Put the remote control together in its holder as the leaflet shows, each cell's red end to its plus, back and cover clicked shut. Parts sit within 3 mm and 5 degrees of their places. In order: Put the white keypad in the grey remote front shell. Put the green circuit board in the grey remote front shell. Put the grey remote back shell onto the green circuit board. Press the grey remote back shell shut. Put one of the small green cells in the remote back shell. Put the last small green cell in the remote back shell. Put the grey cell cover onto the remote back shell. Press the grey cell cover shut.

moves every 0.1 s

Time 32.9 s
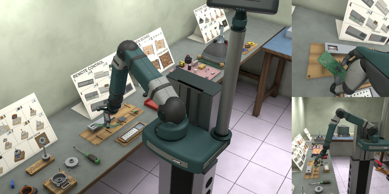C535 R444823641486593467483530594021t517522606i517571608m506545565e479684605

R508500493480535500500
R508500493482535499500
R508501491483535498500
R509501490484535496500
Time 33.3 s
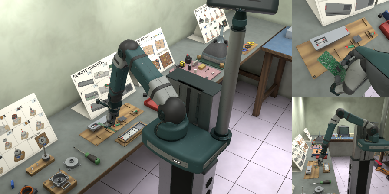C535 R447823637467583456529553579021t517522606i517571608m506545565e480684605

R508501490485535494500
R508500490486536493500
R507500489487536491500
R507500489488535489500
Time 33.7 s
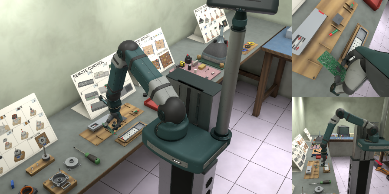C535 R450823633454580461569560541021t517522606i517571608m506545565e480685605

R506500488489535487500
R506500488491535485500
R505499487492534483500
R504499487494534481500
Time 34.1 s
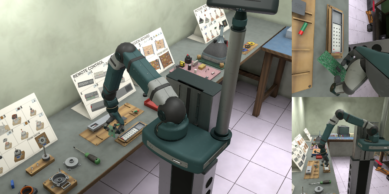C535 R452823628456586475590544493021t517522606i517571608m506545565e477687605

R504500487495533479500
R504501488497532478500
R503503488499530476500
R503507488500528475500
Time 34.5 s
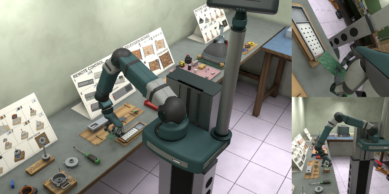C535 R455824624478597487586513451021t517522606i517571608m506545565e472693604

R503517491500521480500
R502525495501513487500
R501519498501506494500
hold
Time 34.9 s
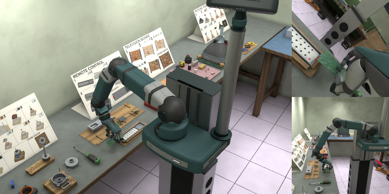C535 R456832622493599491577500437021t517522606i517571608m506545565e469706604

hold
hold
hold
hold
B496500500
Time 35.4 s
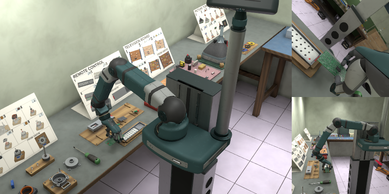C535 R456832622492599491578500437021t517522606i517571608m506545565e469706604

B484500500
B468500500
B455500500
B448500500
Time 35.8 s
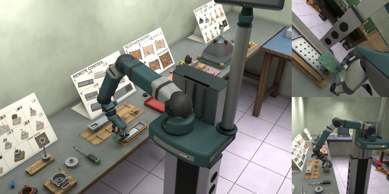C535 R465832633492599491578500437021t517522606i517571608m506545565e476706613

B449500500
B457500500
B471500500
hold
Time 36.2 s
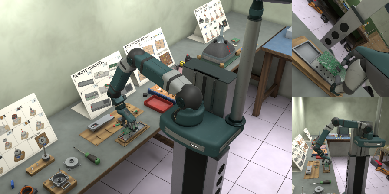C535 R476832645492599491578500437021t517522606i517571608m506545565e488706627

R499500498
hold
hold
hold
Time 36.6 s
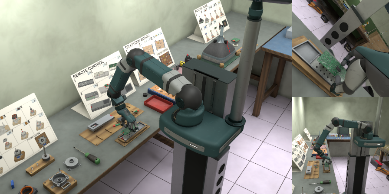C535 R475832645492599491577500437021t517522606i517571608m506545565e488706627

R500500500
hold
hold
hold
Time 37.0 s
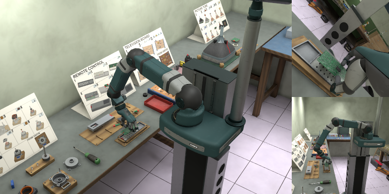C535 R475832645492599491577500437021t517522606i517571608m506545565e488706627

R500510501
R500519501
R500519501
R500514501500500500500
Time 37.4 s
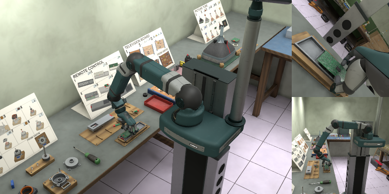C535 R475838645492599491577500437021t517522606i517571608m506545565e488711628

hold
R500502500
hold
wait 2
R500500499
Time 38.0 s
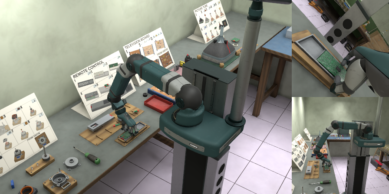C535 R475839645492599491577500437021t517522606i517571608m506545565e488713628

hold
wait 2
Rt500501499i500498499
Rt500499500i500499500
Rt500498500i500502500
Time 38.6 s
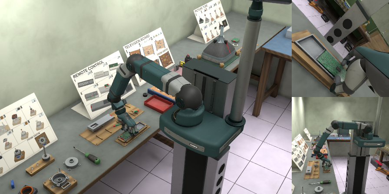C535 R475839645492599491577500437022t517521606i517571608m506545565e487713628

Rt499496500i499505500
Rt498494501i499507500m500499502
Rt499496501i499507500m500499505
Rt500498500m500500506
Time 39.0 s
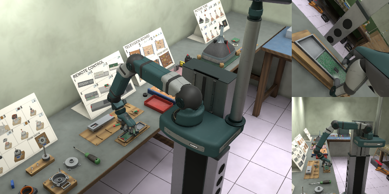C535 R475839645492599491577500437030t515516607i516579608m506543568e488713628

Ri500501500m500500506
Ri500499500m500500505
hold
R500496500i500499500
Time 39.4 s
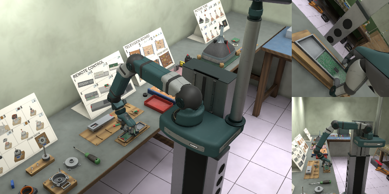C535 R475839645492599491577500437030t516516607i516579608m506544574e488713628

R500489500
R500482500
R500477500
R500481500
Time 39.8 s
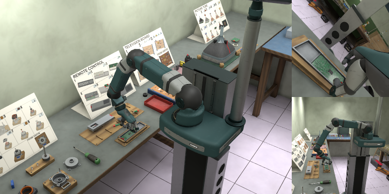C535 R475831645492599491577500437030t516516607i516578608m506544574e488707627

R500490500
hold
hold
hold
Rt501500501i500501502
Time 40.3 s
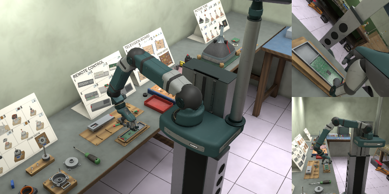C535 R475830645492599491577500437030t516516607i516578608m506544574e488705627

Rt502496508i499506510
Rt503487515i499517516
Rt497478515i499521513
Rt498478508i501515506
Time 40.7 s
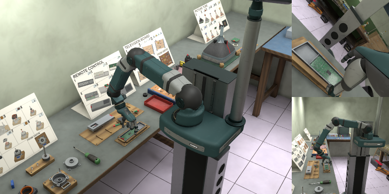C535 R475830645492599491577500437058t516498624i514600624m506544574e488705627

Rt499486501i501506501
Rt500494499i501504499
Rt499497499
hold
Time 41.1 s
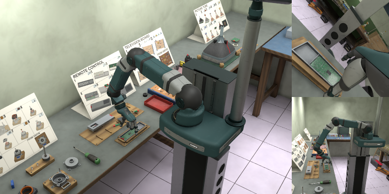C535 R475830645492599491577500437071t515489623i515605624m506544574e488705627

hold
R498482501500498502500t500515502i500483502
R496466503499493506500t500517502i500482502
R491469507498483516500t500515501
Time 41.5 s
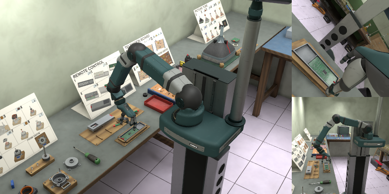C535 R474821646486598489582505443050t515502625i516589626m506544574e489698626

R487483511498472523500t500504500i500497500
R483494513500467526500t501515500i501485500m500500498
R482499514502464525500t500505500i500495500m500500501
R482500514503463523500t500515499i500486499m500500498
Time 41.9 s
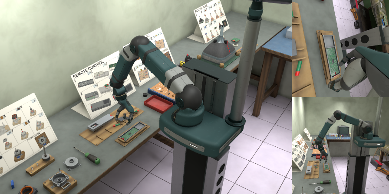C535 R466819651460588476592538487034t516512625i516580626m506543574e492688625

R482500514505462521500t499494499i499508499m500500501
R481501514507461520500
R480501514509460518500i500510500
R479500514510460515500t500496500
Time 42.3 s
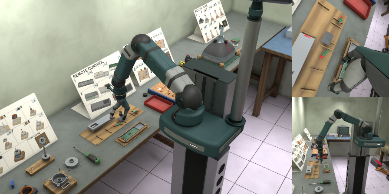C535 R457819656456580459570559540043t515507624i515587625m506544574e494686625

R479499513512460513500
R479499513513459512500
R479499512515459510500
R479500511516460508500
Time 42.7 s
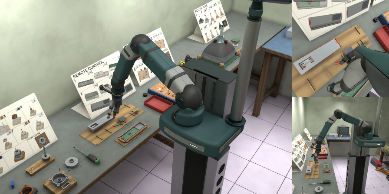C535 R449818661471583452524555580044t515506624i515587625m506544574e493686624

R478499511518460506500
R478499510519461505500
R479499509520461503500
R479499508522462501500
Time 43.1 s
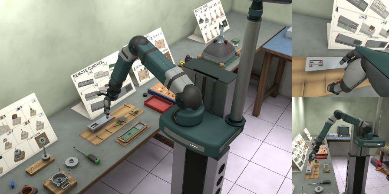C535 R441818666491594466471530591044t515506624i515587625m506544574e491687623

R479500508523462500500
R479503507524464499500
R480507506524466498500
R486518504519475498500
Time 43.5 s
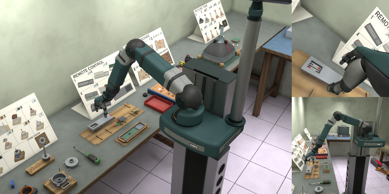C535 R433821670503600498429503570044t515506624i515587625m506544574e488691622

R493527502512486499500
R497520501505494500500
R499508499
hold
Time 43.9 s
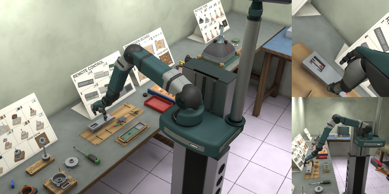C535 R432827671504600506423499564044t515506624i515587625m506544574e485698622

R500500499
hold
hold
R501512500
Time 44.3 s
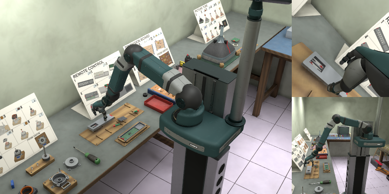C535 R432828671503600505423499564044t515506624i515587625m506544574e485698622

R501524501
R501526501
R500518501500500500500
R501509501
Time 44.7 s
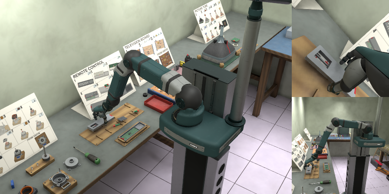C535 R432837671504600505423500564044t515506624i515587625m506544574e484706624

R501503500
hold
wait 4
R500499500
hold
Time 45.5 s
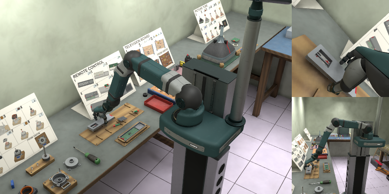C535 R432837671504600505423499564044t515506624i515587625m506544574e484707624

hold
hold
Rt500505500i499494500
hold
Rt500505500i500495500
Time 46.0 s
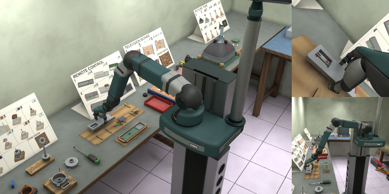C535 R432837671504600505423499564038t515510624i515582625m506544574e484707624

Rt500504500i500495500
Rt500504500i500495500
Ri500495500
Rt500503500i500495500
Rt500504500i500499500
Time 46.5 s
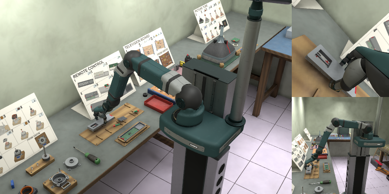C535 R432837671504600505423499564031t515514624i515577625m506544574e484707624

Rt501506499i501494499
Rt501513498i501487498m500500497
Rt501519497i502480496
Rm500500497
R500496500t501520497i502479496m500500497
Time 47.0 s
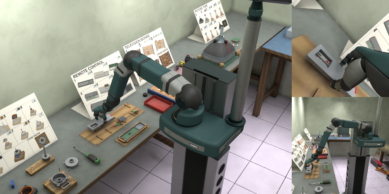C535 R432837671504600505423499564029t515516624i515575625m506544571e484707624

R500490500i503480496m500500497
R500480500t502521496m500500497
R500472500
R503466500495505500500m500500497
